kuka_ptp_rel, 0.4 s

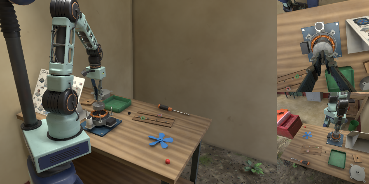R joints -38 13 6 121 -2 46 16, 312 271 192, 0 0 -100, -50 87 0, 11. Torso joints 392. Base. Camera -184 -870 742, 52 76 -39, 82 -57 0

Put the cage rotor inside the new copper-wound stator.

PTP_REL {A1 -0.13, A2 3.13, A3 -0.12, A4 1.72, A5 -0.68, A6 -4.85, A7 0.58}
GRIP(0.0)
